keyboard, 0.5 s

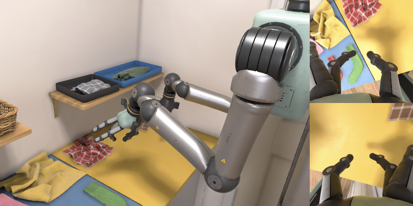R 90 630 1165, -10 99 1, 13 0 99, 40, tips 0 -30 145, 23 103 129, 0 28 146, -23 102 129. L -91 545 869, -34 91 22, 88 22 42, 26, tips 0 23 145, 23 -102 129, 0 -21 146, -23 -102 130. Base. Camera 1549, 3 41 91, 100 -8 0

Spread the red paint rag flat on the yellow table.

R> d1 r1 L> f45 x1
